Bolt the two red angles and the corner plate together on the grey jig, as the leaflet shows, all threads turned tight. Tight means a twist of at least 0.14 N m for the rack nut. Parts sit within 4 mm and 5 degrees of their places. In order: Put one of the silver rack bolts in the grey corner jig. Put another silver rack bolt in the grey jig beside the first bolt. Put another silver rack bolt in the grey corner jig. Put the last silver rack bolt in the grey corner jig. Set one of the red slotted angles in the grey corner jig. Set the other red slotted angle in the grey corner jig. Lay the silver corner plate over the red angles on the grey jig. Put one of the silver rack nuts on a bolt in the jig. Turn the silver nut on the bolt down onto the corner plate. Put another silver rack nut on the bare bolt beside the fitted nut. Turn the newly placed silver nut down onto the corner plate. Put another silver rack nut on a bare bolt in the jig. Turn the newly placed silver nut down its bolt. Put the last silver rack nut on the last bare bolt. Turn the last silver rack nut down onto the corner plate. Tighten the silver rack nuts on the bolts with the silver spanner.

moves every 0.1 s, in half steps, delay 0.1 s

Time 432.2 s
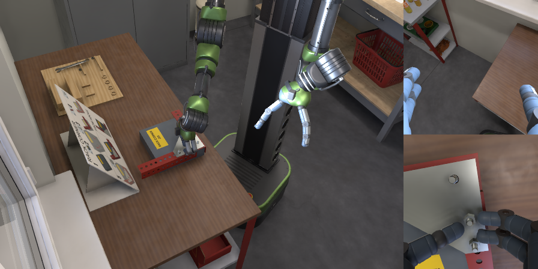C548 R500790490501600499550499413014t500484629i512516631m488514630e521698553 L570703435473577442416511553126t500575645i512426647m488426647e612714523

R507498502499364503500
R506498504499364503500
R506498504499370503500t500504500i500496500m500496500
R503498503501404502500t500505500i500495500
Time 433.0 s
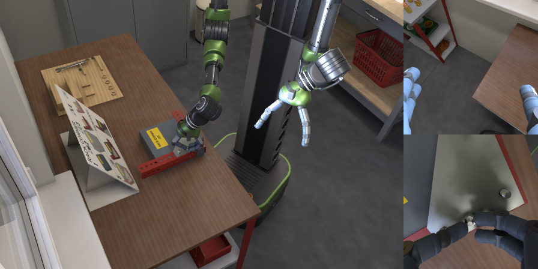C548 R501790489501600500600499506006t500488629i512512631m488511630e527709573 L569703435473577442416511553126t500575645i512426647m488426647e612714523

R499500503498512501500t500498500i500500499m500495500
R497500503500552500500t500501500i500498499m500501500
R495500504500598500500t500505498i500496498m500500499
R493500504500638500500i500496499
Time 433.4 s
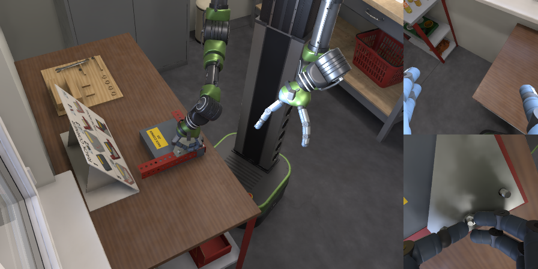C548 R501790489500600499600500501002t500489629i512512631m488506630e527709573 L569703435473577442416511553126t500575645i512426647m488426647e612714523

R492500507502658499500
R492500509502664499500i500496498m500499499
R493500511502666499500t500504498i500495497
R496500512502668499500i500494497m500498499
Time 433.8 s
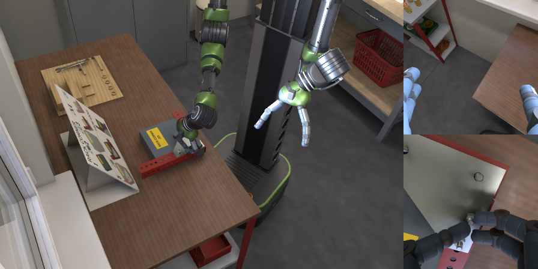C548 R500790489501600498575499433001t500491629i512512631m488507629e523702558 L569703435473577442416511553126t500575645i512426647m488426647e612714523

R498498513504660499500i500495498m500499500
R499498511504622499500t500501499i500498499
R501498508503576497500t500499500i500501500m500502500
Rt500497500i500502500m500504500
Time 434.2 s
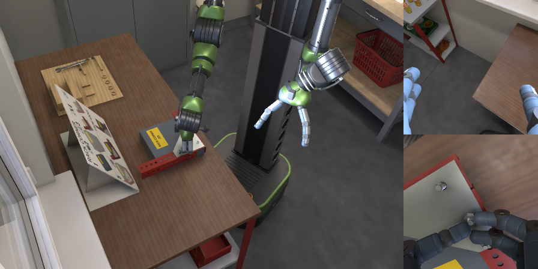C548 R499790491499600499502499400001t500491628i512512631m488505629e517694549 L569703435473577442416511553126t500575645i512426647m488426647e612714523

Rt500496500i500504500m500505500
Rt500495500i500505500m500505500
Rt500495501i500502500m500506501
Rm500505501
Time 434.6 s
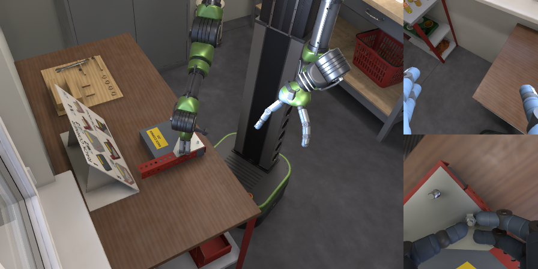C548 R500790491500600500487500401008t500487628i512516631m488510629e515693548 L569703435473577442416511553126t500575645i512426647m488426647e612714523

Rm500504501
R499498503500492500500i500499499m500502501
R500498500500460500500
R501498497498420501500
